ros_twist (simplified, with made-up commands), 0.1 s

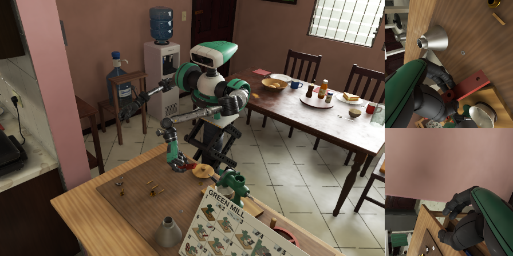R 525 -289 182, 74 67 -5, 56 -66 -50, 26, tips 15 26 125, 23 67 125, 6 68 125, -10 40 66, -22 39 59. L 603 326 194, -50 54 -68, -86 -24 44, 20, tips 15 -29 124, 24 -64 125, 6 -64 124, -10 -43 56, -22 -41 50. Base. Camera 1334 1029 1026, -63 -57 -52, -69 72 4

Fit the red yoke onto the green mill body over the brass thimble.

right_twist: {linear: {x: 0.000, y: 0.000, z: 0.000}, angular: {x: 0.00, y: 0.00, z: 0.00}}
right_gripper: {position: 0.026}
right_thumb: {thumb_x: 0.000, thumb_y: 0.000, thumb_z: 0.000}
right_index: {index_x: 0.000, index_y: 0.000, index_z: 0.000}
right_middle: {middle_x: 0.000, middle_y: 0.000, middle_z: 0.000}
right_ring: {ring_x: 0.000, ring_y: 0.000, ring_z: 0.000}
right_little: {little_x: 0.000, little_y: 0.000, little_z: 0.000}
left_twist: {linear: {x: -0.074, y: 0.024, z: 0.005}, angular: {x: 0.18, y: 0.54, z: -0.47}}
left_gripper: {position: 0.006}
left_thumb: {thumb_x: 0.000, thumb_y: 0.000, thumb_z: 0.000}
left_index: {index_x: 0.000, index_y: 0.000, index_z: 0.000}
left_middle: {middle_x: 0.000, middle_y: 0.000, middle_z: 0.000}
left_ring: {ring_x: 0.000, ring_y: 0.000, ring_z: 0.000}
left_little: {little_x: 0.000, little_y: 0.000, little_z: 0.000}
cmd_vel: {linear: {x: 0.000, y: 0.000}, angular: {z: 0.00}}
